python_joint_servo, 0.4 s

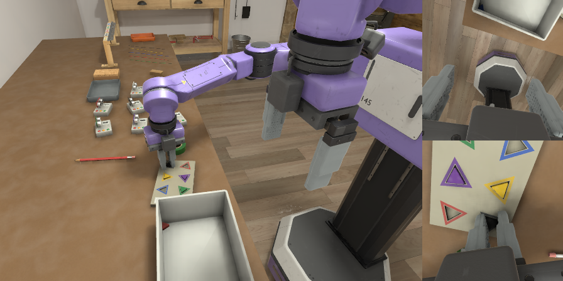R joints 87 11 91 34 54 106 76, 678 -166 25, 0 0 -100, 100 7 0, 15. L joints 147 11 32 67 9 -107 57, 562 168 300, 0 0 -100, 0 -100 0, 94. Torso joints 650. Camera 763 374 520, -29 -74 -61, -94 35 2
right.servo_j([1.510, 0.189, 1.597, 0.596, 0.940, 1.851, 1.320])
right.gripper.move(0.015)
left.servo_j([2.558, 0.200, 0.552, 1.165, 0.151, -1.870, 1.001])
left.gripper.move(0.094)
torso.move(0.650)

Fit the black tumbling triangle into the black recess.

right.servo_j([1.510, 0.190, 1.597, 0.598, 0.940, 1.851, 1.321])
right.gripper.move(0.030)
